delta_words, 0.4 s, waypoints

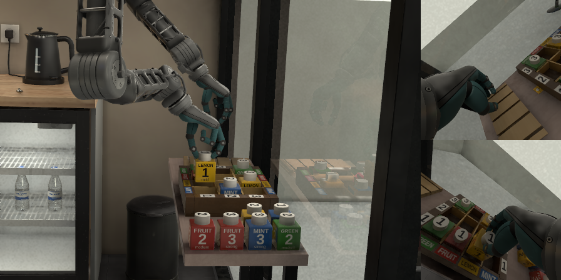R 5 448 1802, 7 100 1, 99 -7 11, 27, tips 15 24 124, 24 66 125, 6 67 125, -10 43 56. L 35 417 2132, 0 100 0, -100 0 9, 20, tips 15 -29 124, 24 -64 125, 6 -64 125, -10 -40 66. Base. Camera 582, 1 22 97, 100 -4 0

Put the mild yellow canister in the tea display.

R down 9 near 1 cw 1 close 14t501513497i499493498m500493498r500500500 L right 0 open 1t500500500i500500500m500500500r500500500 B500500500
